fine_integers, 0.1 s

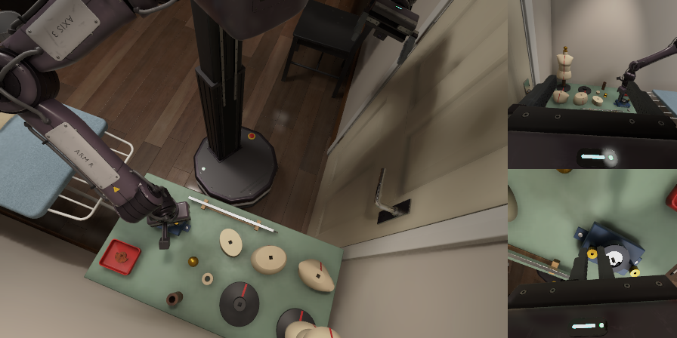R 259 -455 65, 0 0 -100, -46 -89 0, 14. L 326 149 483, 40 -91 -7, -91 -41 10, 110. Base. Camera 500 -417 886, -26 31 -92, 63 77 8
25893,-45497,6495,-30484,7508,4,1432,32600,14917,48333,15981,-9353,13940,11000,0,0,0

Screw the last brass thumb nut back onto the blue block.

25846,-45579,6511,-27879,14427,18,918,32609,14941,48330,15968,-9355,13954,11000,2,5,-2
